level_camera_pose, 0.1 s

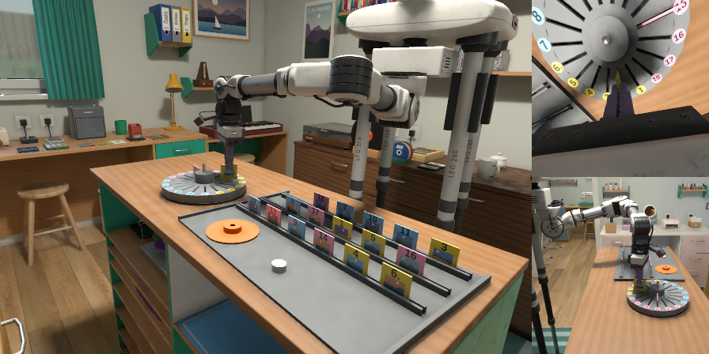R -104 261 981, -1 100 0, -35 0 94, 2. Base. Camera 336, 1 29 96, 100 -2 0
R474565495499600500465500594002 B500500500

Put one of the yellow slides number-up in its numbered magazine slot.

R474568495499600500465500594000
